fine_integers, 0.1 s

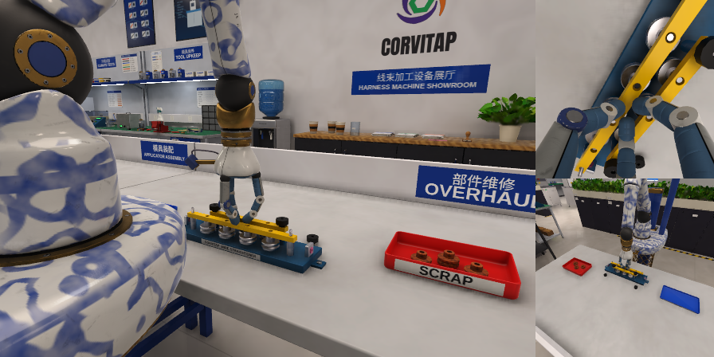R 407 11 888, 1 0 -100, 100 0 1, 12, tips 0 -8 147, 13 10 147, -13 10 147. Base. Camera -94 -361 1111, 84 50 -22, 52 -86 0
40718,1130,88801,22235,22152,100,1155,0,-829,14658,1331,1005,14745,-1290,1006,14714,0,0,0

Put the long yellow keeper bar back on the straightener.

40623,1135,88678,22216,22155,54,0,0,-151,14215,1074,333,14491,-1137,226,14645,3,2,-1
